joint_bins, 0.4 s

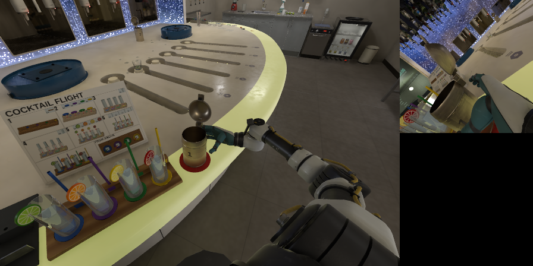R joints 1 59 82 146 -51 -5, 467 -354 102, 15 98 -10, 99 -15 0, 96, tips 15 -24 116, 21 118 116, 4 118 118, -13 119 115, -28 114 95. Torso joints 405. Base. Head -35 41. Camera 64 -54 595, 60 -43 -67, -58 -81 0

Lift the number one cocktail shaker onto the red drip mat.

142 145 88 143 91 124 255 128 128 128 128 128 128 128 128 128 128 128 128 128 128 128 128 128 128 128 128 128
